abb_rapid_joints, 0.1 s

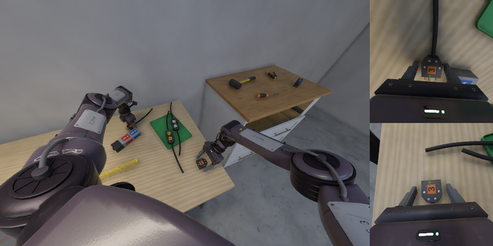R joints 78 -7 -117 48 -56 42 10, 440 108 838, -46 36 -82, 62 79 0, 76. L joints 75 52 -123 24 -58 35 -112, 455 660 834, 0 0 -100, -12 -99 0, 66. Torso joints 782. Base. Head 29 47. Camera 127 43 1493, 60 33 -73, 49 -87 0
T_ROB_R: MoveAbsJ [78.0,-6.9,-117.4,48.1,-56.2,42.3,10.5], vmax, fine, tool0;
T_ROB_R: g_MoveTo 76.1;
T_ROB_L: MoveAbsJ [74.6,52.5,-123.2,24.0,-57.8,35.3,-111.8], vmax, fine, tool0;
T_ROB_L: g_MoveTo 66.2;
Set_torso [782.2];
Set_base [0.0,0.0,0.0];
Set_head [29.1,46.7];

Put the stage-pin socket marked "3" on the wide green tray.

T_ROB_R: MoveAbsJ [77.9,-6.6,-117.1,48.3,-56.2,42.1,10.8], vmax, fine, tool0;
T_ROB_R: g_MoveTo 36.1;
T_ROB_L: MoveAbsJ [74.6,52.2,-123.6,23.6,-57.8,35.7,-111.7], vmax, fine, tool0;
T_ROB_L: g_MoveTo 26.2;
Set_base [-0.1,0.1,0.0];
Set_head [29.0,46.7];
